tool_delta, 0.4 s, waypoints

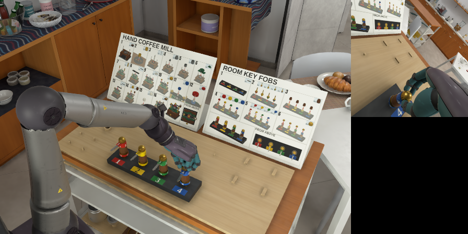R 19 837 814, -1 100 1, 99 1 -14, 17, tips 15 31 124, 24 63 125, 6 62 124, -10 43 56, -22 42 51. Base. Camera 1783, -1 61 79, 100 1 0

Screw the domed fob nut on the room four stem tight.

R501500501499500618485t503522492i498489496m501491496r500500500l500500500 B500500500
